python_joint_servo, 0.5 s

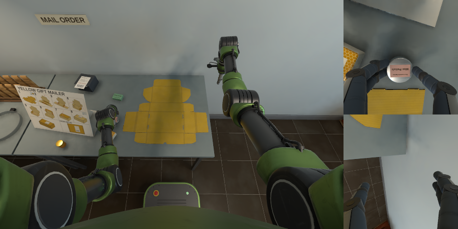R joints 4 52 43 -7 -102 -6, 808 -291 246, 54 -7 -84, 84 8 54, 126, tips 0 -75 146, 12 74 147, -12 74 147. L joints 18 7 77 10 -38 153, 579 387 27, 10 17 -98, 99 -2 10, 46, tips 0 31 145, 12 -30 146, -12 -33 147. Torso joints 715. Base. Head 0 60. Camera 102 0 924, 50 0 -87, 0 -100 0
right.servo_j([0.074, 0.913, 0.752, -0.115, -1.776, -0.110])
right.gripper.move(0.126)
right.move_thumb(0.000, -0.075, 0.146)
right.move_index(0.012, 0.074, 0.147)
right.move_middle(-0.012, 0.074, 0.147)
left.servo_j([0.310, 0.126, 1.350, 0.171, -0.669, 2.669])
left.gripper.move(0.046)
left.move_thumb(0.000, 0.031, 0.145)
left.move_index(0.012, -0.030, 0.146)
left.move_middle(-0.012, -0.033, 0.147)
torso.move(0.715)
base.move(0.000, 0.000, 0.000)
head.move(-0.002, 1.048)

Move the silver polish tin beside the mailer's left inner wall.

left.servo_j([0.310, 0.127, 1.346, 0.171, -0.666, 2.667])
left.gripper.move(0.063)
left.move_thumb(0.000, 0.042, 0.145)
left.move_index(0.012, -0.041, 0.146)
left.move_middle(-0.012, -0.042, 0.147)
